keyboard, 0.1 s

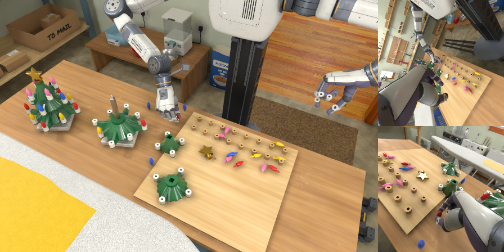R -44 812 773, 35 94 -4, -13 0 -99, 1, tips 15 36 123, 16 59 125, 6 44 72, -10 40 64, -21 39 58. L 378 539 557, -27 94 -22, 67 1 -74, 11, tips 15 -29 125, 15 -65 126, 6 -43 74, -10 -40 66, -22 -39 60. Base. Camera 843, 0 74 67, 100 0 0

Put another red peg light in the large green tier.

R> x1 thumb -1 -1 2 index -1 1 2 middle 0 0 -1 ring 0 0 -1
